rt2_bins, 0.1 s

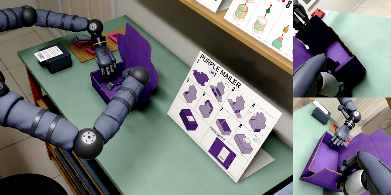R 574 -134 135, 15 17 -97, 12 97 19, 2, tips 13 33 124, 24 48 123, 5 53 124, -13 56 123, -26 59 111. L 551 114 30, 0 -5 -100, 3 100 -5, 3, tips 15 -39 123, 21 -57 125, 4 -57 124, -12 -55 120, -28 -54 109. Base. Camera 96 -1261 1182, 33 67 -67, 90 -44 -1

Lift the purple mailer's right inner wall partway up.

0 129 120 128 141 129 128 228 128 125 128 129 132 128 128 131 128 128 132 128 128 130 128 128 128 128 128 128 128 255 128 128 128 128 128 128 128 128 128 128 128 128 129 128 128 128 128 128
